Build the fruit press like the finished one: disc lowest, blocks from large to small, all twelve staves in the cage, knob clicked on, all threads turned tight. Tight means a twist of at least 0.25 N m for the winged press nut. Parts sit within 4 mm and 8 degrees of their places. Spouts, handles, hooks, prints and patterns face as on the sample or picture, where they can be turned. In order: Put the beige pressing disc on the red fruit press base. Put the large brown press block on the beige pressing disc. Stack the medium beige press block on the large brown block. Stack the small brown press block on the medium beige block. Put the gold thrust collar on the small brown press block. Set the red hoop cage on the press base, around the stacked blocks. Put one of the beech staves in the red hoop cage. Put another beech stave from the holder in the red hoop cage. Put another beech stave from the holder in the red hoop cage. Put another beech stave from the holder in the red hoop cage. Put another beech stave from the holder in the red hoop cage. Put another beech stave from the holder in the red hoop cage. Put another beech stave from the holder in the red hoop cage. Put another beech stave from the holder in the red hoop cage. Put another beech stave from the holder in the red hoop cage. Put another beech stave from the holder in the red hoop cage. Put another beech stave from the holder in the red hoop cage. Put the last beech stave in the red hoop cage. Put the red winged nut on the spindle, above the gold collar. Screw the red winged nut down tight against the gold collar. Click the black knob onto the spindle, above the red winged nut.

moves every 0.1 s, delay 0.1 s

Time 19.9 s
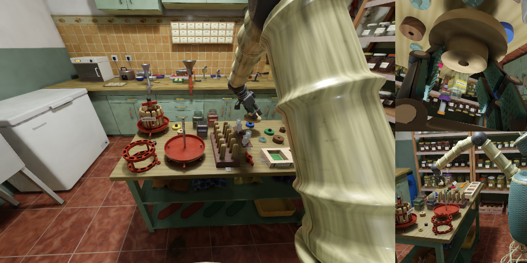C532 R583585433563576514479499598056e532481321 E491533

R452480475e475486472
R453480475e476487472
R452481475e477489472
R452481476e481490473
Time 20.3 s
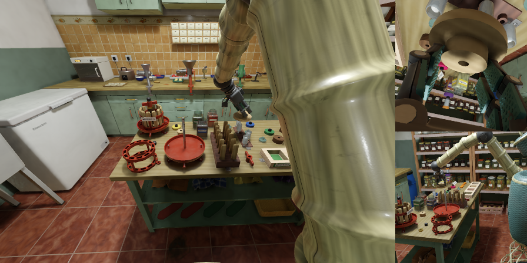C532 R562576422563576514479499598056e521475308 E491533

R452481475e494488475
R453481475e500487477
R453481475e505488480
R452481475e511489483
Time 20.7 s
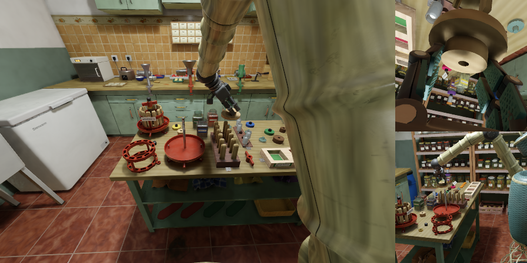C532 R542568411563576514479499598056e516470296 E491533

R452480476e513490486
R454481476e514491490
R452480475e508493490
R452481475e507495493
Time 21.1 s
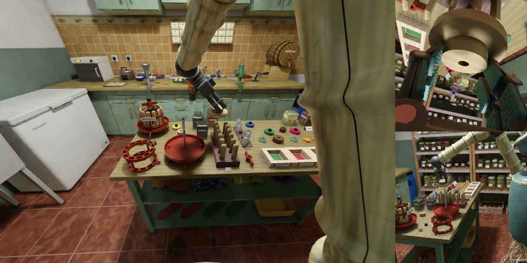C532 R521560401563576514479499598056e520465289 E491533

R452480475e511496498
R453481476e507498499
R453482476e504500501
R452485475e500501503
